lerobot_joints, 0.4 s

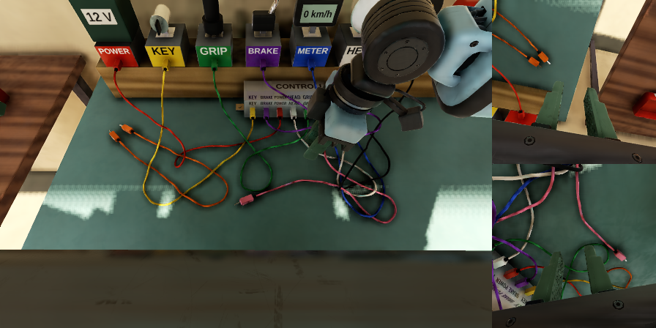R joints 118 43 -88 120 92 -81 -2, 433 -121 109, 1 20 -98, -98 19 3, 27. L joints 112 83 -65 124 88 -91 40, 441 402 200, 31 -1 -95, 1 100 -1, 27. Torso joints 376. Base. Head 0 60. Camera 192 0 461, 50 0 -87, 0 -100 0
{"right_j1.pos": 118.3, "right_j2.pos": 42.6, "right_j3.pos": -87.8, "right_j4.pos": 120.0, "right_j5.pos": 92.3, "right_j6.pos": -80.5, "right_j7.pos": -1.8, "right_grip.pos": 25, "left_j1.pos": 112.4, "left_j2.pos": 83.3, "left_j3.pos": -65.2, "left_j4.pos": 124.1, "left_j5.pos": 88.1, "left_j6.pos": -91.1, "left_j7.pos": 39.6, "left_grip.pos": 25, "t1.pos": 376.2, "forward.pos": 0.0, "left.pos": 0.0, "turn_left.pos": 0.0, "pan.pos": 0.1, "tilt.pos": 60.2}

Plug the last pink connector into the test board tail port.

{"right_j1.pos": 116.1, "right_j2.pos": 34.1, "right_j3.pos": -88.4, "right_j4.pos": 120.6, "right_j5.pos": 91.9, "right_j6.pos": -77.5, "right_j7.pos": -10.0, "right_grip.pos": 25, "left_j1.pos": 112.6, "left_j2.pos": 83.3, "left_j3.pos": -65.1, "left_j4.pos": 124.1, "left_j5.pos": 88.3, "left_j6.pos": -91.2, "left_j7.pos": 39.5, "left_grip.pos": 25, "t1.pos": 375.3, "forward.pos": -0.2, "left.pos": 0.0, "turn_left.pos": 0.0, "pan.pos": 0.2, "tilt.pos": 60.2}
